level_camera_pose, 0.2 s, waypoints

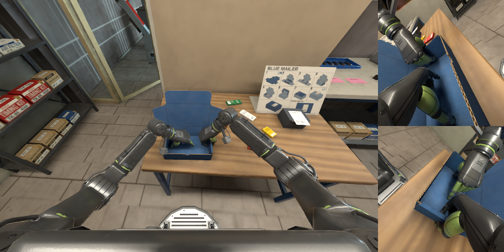R 106 595 360, 23 97 -2, -97 23 4, 1, tips 15 33 123, 17 51 121, 6 46 64, -10 45 59, -22 42 52. L -31 610 364, -1 99 12, -99 1 -14, 71, tips 16 13 122, 15 -102 125, 6 -44 74, -10 -40 66, -21 -39 60. Base. Head 0 50. Camera 623, 0 77 64, 100 0 0
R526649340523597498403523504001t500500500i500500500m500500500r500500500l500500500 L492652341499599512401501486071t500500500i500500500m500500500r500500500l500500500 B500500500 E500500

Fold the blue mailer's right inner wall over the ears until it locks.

R526649340522598498403522506000t504516493i501496498m500499499r500499499 L491656341498599511401500486056t504496501i501510502m500500499
